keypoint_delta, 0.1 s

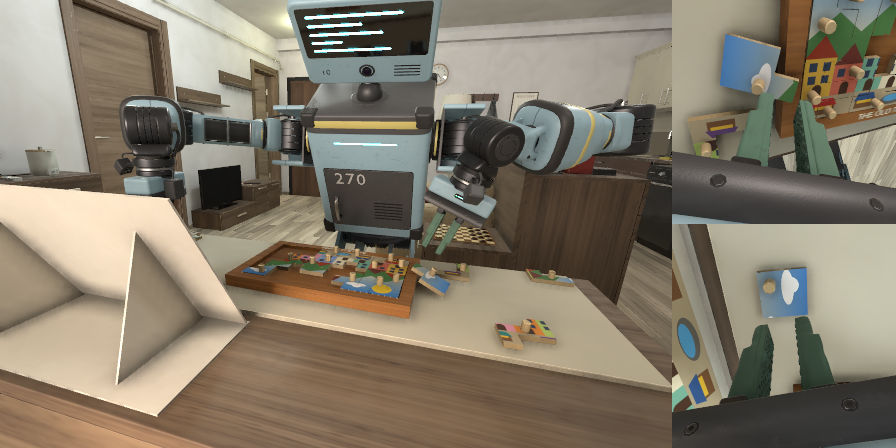R -340 197 612, 0 100 1, 13 -1 99, 20. L 193 196 587, -32 93 19, -81 -37 45, 18. Base. Camera 296, 0 26 96, 100 -2 0

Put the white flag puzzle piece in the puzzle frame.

R479533496501500498496500498 L513523500495498502502502499 B500500500
